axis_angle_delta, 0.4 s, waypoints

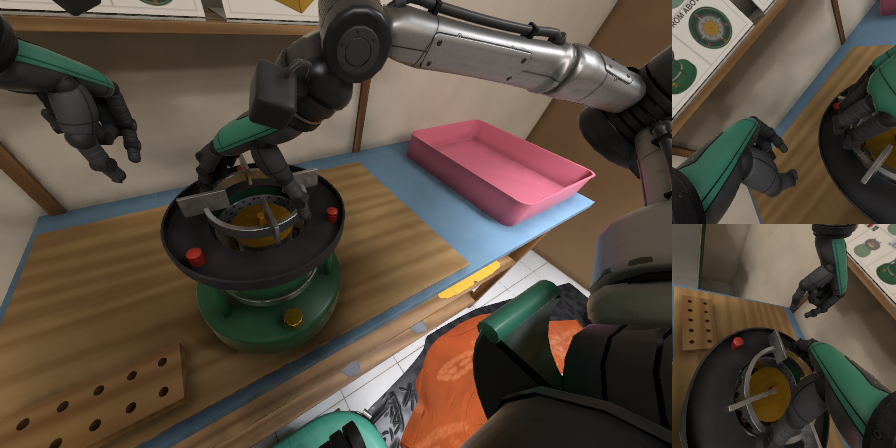R 407 -76 238, 1 1 -100, 70 71 1, 96, tips 17 -24 117, 22 118 117, 4 119 118, -12 116 117, -28 109 99. L 499 58 276, -1 0 -100, -94 34 1, 17, tips 15 -25 124, 15 -69 126, 6 -43 74, -10 -40 66, -21 -39 60. Base. Head -29 37. Camera 142 -39 452, 60 -38 -70, -47 -88 8

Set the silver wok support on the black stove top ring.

right position: -0.1 0.1 -0.3; rotation: -0.06 -0.77 -0.63 0.2; thumb: -0.6 0.8 0.2; index: -0.1 -1.8 0.6; middle: 0.1 -1.0 0.3; ring: 0.1 -0.9 0.3
left position: 0.0 0.0 0.0; thumb: 0.0 0.1 0.0; index: 0.0 0.0 0.0; middle: 0.0 0.0 0.0; little: 0.0 0.0 0.0
base: 0.0 0.0 0.0
